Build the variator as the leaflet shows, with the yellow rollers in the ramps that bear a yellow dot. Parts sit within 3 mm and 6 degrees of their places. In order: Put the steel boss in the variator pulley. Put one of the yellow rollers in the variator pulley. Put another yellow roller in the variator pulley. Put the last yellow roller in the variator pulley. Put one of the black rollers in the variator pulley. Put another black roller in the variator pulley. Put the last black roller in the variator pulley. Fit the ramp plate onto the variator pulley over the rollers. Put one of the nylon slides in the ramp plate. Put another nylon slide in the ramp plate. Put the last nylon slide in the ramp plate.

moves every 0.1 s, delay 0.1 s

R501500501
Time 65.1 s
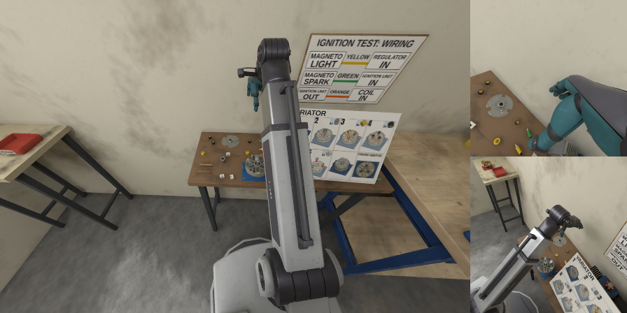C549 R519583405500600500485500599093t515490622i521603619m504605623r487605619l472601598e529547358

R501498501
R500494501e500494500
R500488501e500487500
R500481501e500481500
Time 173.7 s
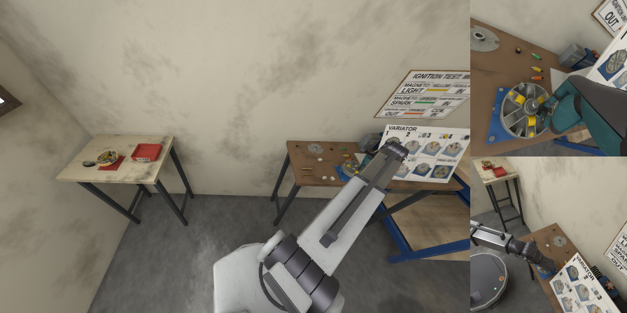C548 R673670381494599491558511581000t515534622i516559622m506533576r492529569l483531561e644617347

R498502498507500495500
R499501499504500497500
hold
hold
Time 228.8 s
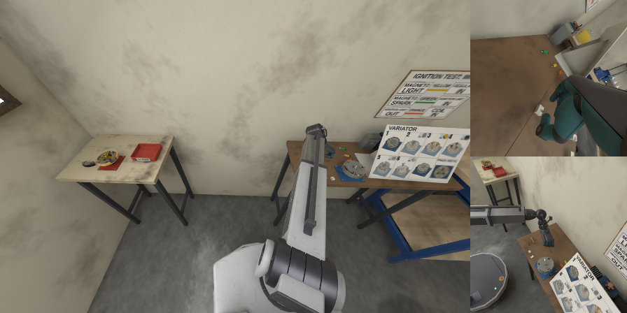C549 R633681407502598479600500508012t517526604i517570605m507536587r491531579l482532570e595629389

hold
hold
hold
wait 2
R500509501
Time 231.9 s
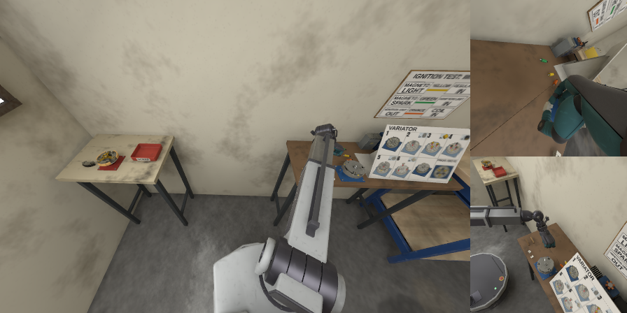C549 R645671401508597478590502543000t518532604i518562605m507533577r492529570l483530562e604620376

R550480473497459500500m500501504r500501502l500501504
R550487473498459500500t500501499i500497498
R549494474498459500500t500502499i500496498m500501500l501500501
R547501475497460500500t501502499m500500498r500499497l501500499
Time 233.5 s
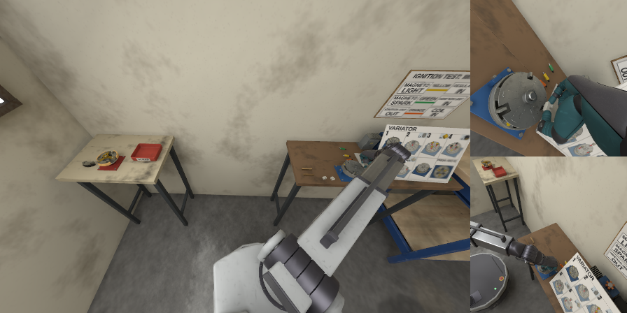C548 R679670384525596489509508599000t518532604i519562604m507533577r492530570l482531562e647618346

hold
hold
R495489509500500501500r500500499
R490480520500500504500t499501499i500497499m500500501l501501501
R482484537499501508500r499500500l501501502
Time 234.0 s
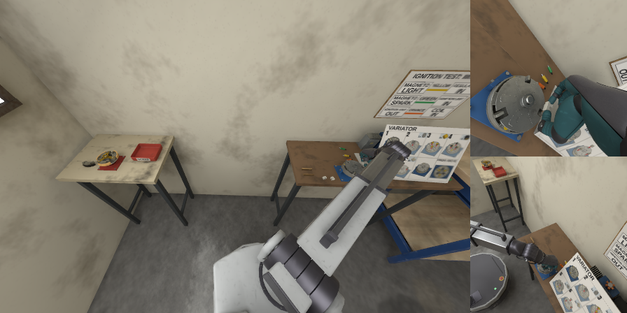C548 R676666387523597490509509599000t518532604i519562604m507533577r492530569l483531562e646614350

R476494551499502511500m500501502r500500501
R473506556500502513500
R473516555500501513500t500500499l501500502
R476530549500501512500
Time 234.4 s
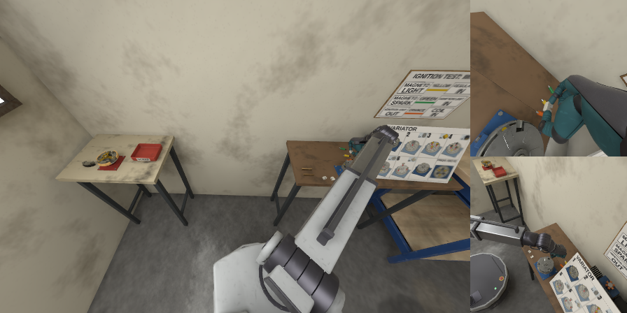C548 R667666407507599488510511599001t517532604i518562605m507534579r492530571l483531563e646613365

R480541541500501510500
R487545526501501508500t500502499i501496498
R494540513501501504500m500500499r499500498l501500500
R498526504501501502500m500499498r499500497l501500499
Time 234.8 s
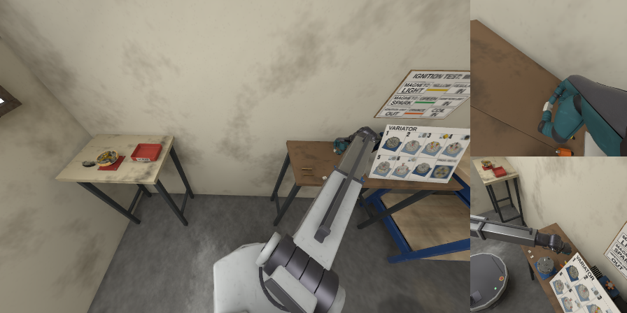C549 R659685421493599487510513599001t517532604i519562605m507534579r492530571l483531564e646630382

R499513501
R500504500r500500497
Rt500501499r500500499
Ri500497499m500501501l501500501
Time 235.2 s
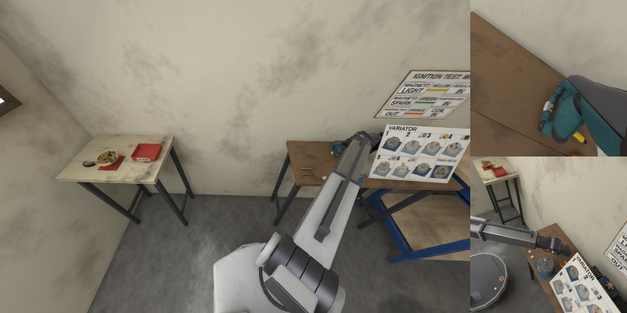C548 R659688422492599488510513599000t518532604i519561604m507533577r492530570l483531562e646633382

Rl501500502
Ri500498499r499500500l500500501
Rt500501500i500499500m500499500r500500499
Rt500499500i501500500m500499499r500500499l500500499
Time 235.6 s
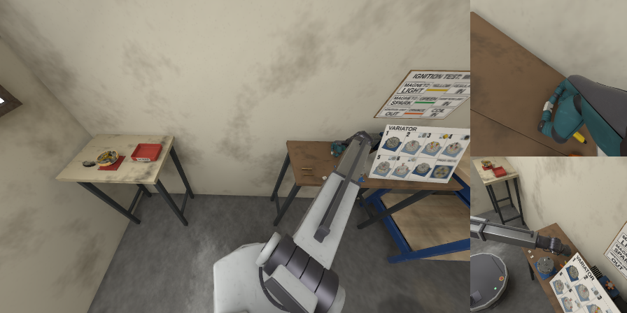C548 R659688422492599488510513599001t518532604i518561604m507534578r492530570l482531563e646633382

Ri500501500
Rt500499500i500501500
Rt500499500i500501500
Rt500496501i500503500
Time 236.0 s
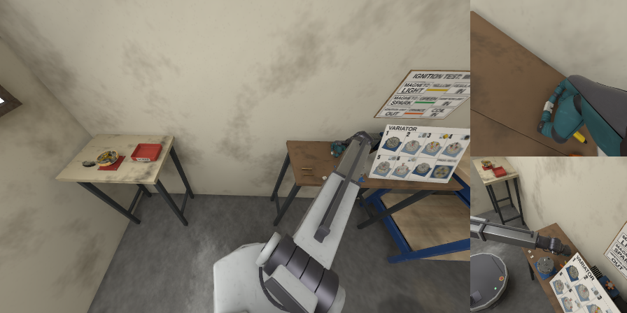C548 R659688422492599488510513599002t518531604i519563604m507533577r492530570l482531562e646633382

Rt499492501i499508501m500501503r500500503l500501502
Rt499494501m499502506r500501503l500501504
Rt500498499i499504501m499503507r499502504l500501504
Rt500501499m499502506r500501503
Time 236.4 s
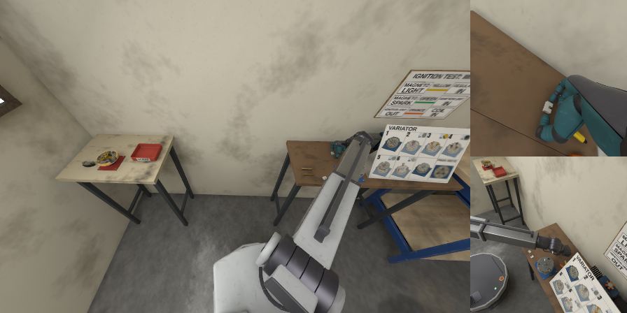C549 R659688422492599488510513599013t517524605i518570605m506534582r492531573l482531565e646633382

Rm500501503r500501503l500501502
Ri499500500m500501503l500501502
Rr500500503l500501505
hold
R499498500l500500502
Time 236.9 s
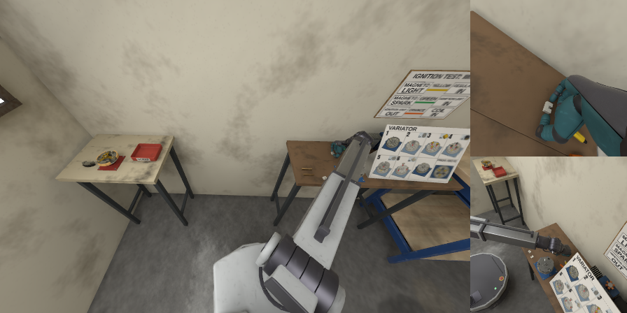C548 R659688422492599488510513599013t517525604i517570605m506536586r492531576l482532568e646633382

R499489501500499499500l500500501
R499480501501498496500
R498479501504495489500
R497483501507492482500
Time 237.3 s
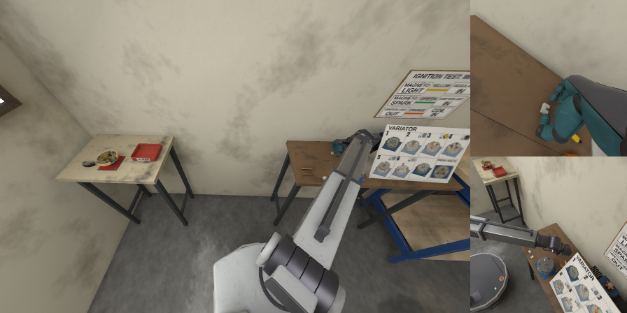C549 R659684422495599489509512599013t517525604i517570605m506536586r492531578l482532570e645629382

R497495500507492482500
R498505500506493487500
R499506501503496493500
hold
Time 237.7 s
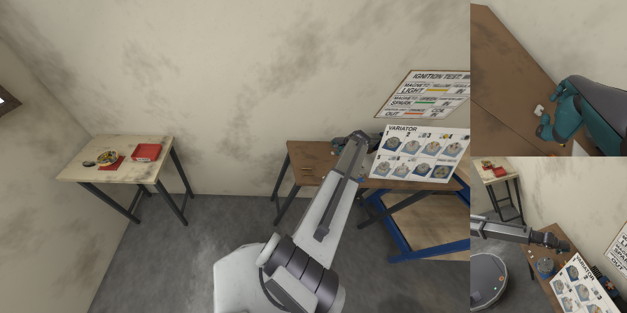C548 R659681422520598500498500600013t517525604i517570605m506536586r492531578l482532570e636629376

R499500501
hold
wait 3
R499509500
R499517500
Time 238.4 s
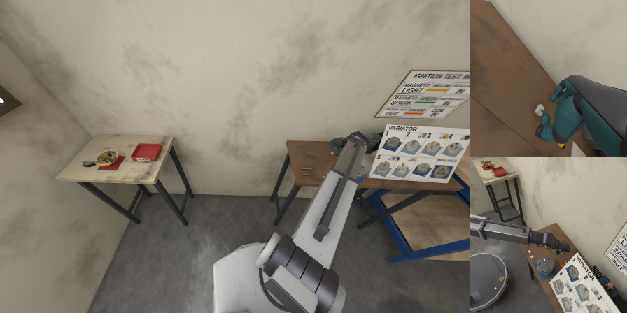C549 R659681422521598500498500600013t517525604i517570605m506536586r492531578l482532570e636630376

R500516500500501501500
R500511500
R499505500500500500500
hold
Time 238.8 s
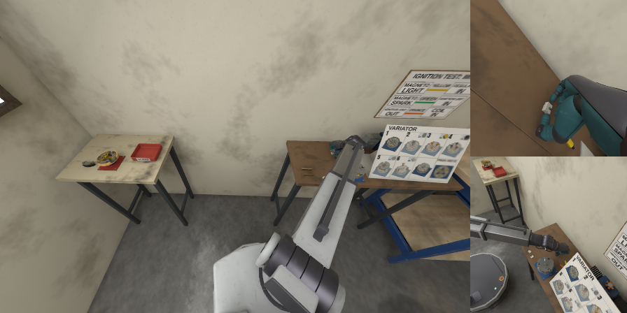C549 R659688422520598500499500600013t517525604i517570605m506536586r492531578l482532570e636635376

R499500501
hold
Rt500502500i500498500
Rt500505500i501495500
hold
Rt500504500i501495499
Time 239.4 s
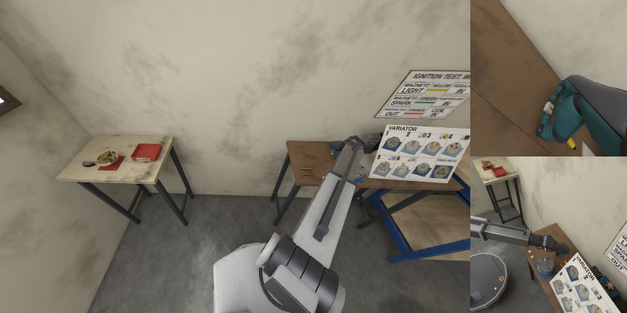C549 R659688422520598500499500600010t517527604i517568606m506536586r492531578l482532570e636635376

Ri500496499
Ri500497499
Rt500502500
Rt500501500
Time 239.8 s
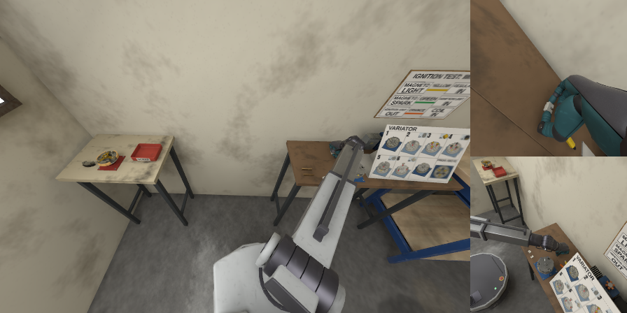C549 R659688422520598500499500600004t517531604i518563605m506536586r492531578l482532570e636635376

Rt501501499i501497499m500500498r500500498l501500499
Rt501501498i501496498m500498496r500499496l502499496
Rt501502498i501495498m500498496
Rt500503499m500498496r500499496l501499496
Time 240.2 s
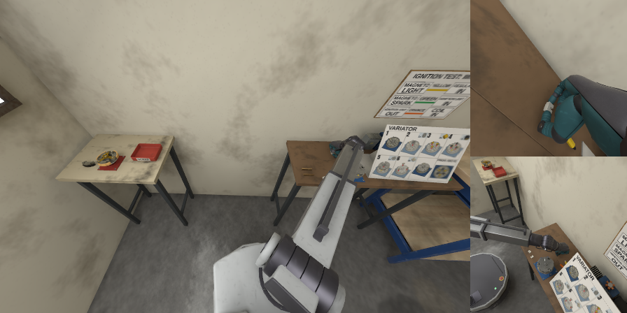C548 R659688422520598500499500600002t518531604i519562604m506536585r492531577l482532569e636635376

Rm500498496r500499496l501499496
Rm501499496r500499496
Rm501499496r500499496l501500497
R500497500
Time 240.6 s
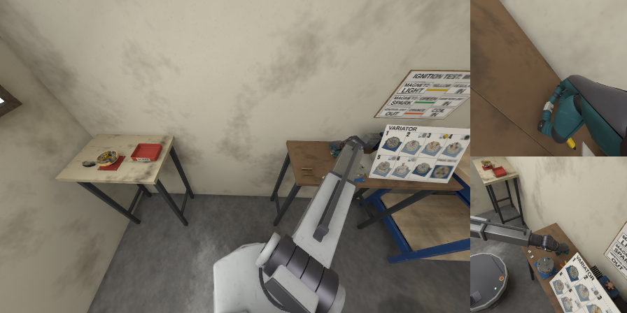C549 R659688422520598500499500600000t518532604i519562604m506533580r492530572l483531564e636635376

R501484498m500500497r500500497
R503470493
R510459480498501499500t499501499i500497499m500500499l500500501
R517457466497503498500m500500501
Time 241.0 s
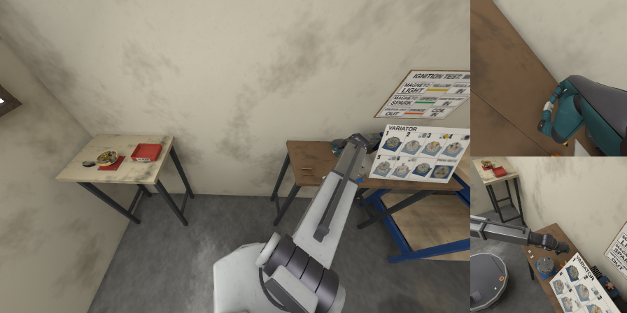C549 R660681420520598500499500600000t518532604i519562604m507533576r492529570l483531562e637629374

R522464454497503498500r499500500l500500502
R525475447497503498500m500501502
R527487444496504498500t500500499r500500501l501501502
R526497446496504498500m499501502l501501502
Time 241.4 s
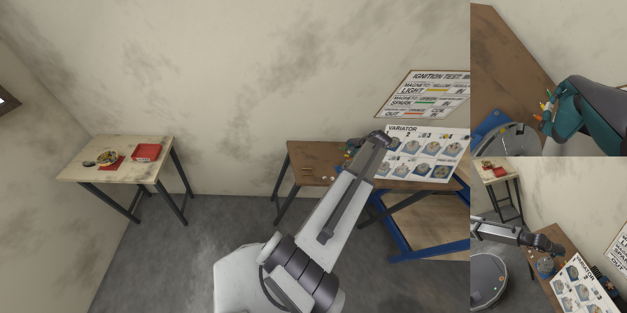C548 R669666402523597496503504600000t517532604i518562605m507533577r492529570l483531562e642616360

R520509460496503498500
R512517476497502498500t500502499i501496498
R505513490m500500499r499500498l501500500
R501505497m500499498r499500497l501500499
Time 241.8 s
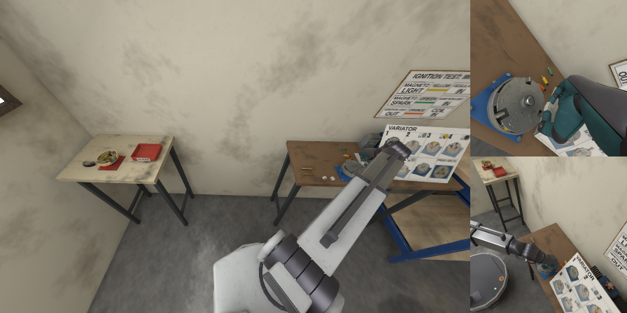C548 R678669384525596490508508599001t517532604i518562605m506534579r492529571l483531563e647618346

hold
R499500501499500500500r500500497
R499500501t500501499
Ri500497499r500500499
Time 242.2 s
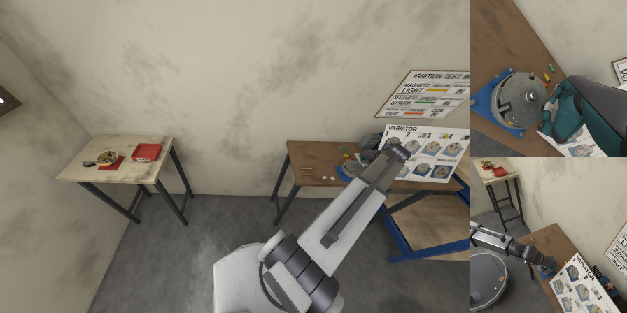C548 R678670383525596490508509599000t518532604i519562605m506533577r492529570l483531562e647618346

Rm500500501l500500502
Rm500501502r500500501
Rt500500499l500500503
Rm500501502
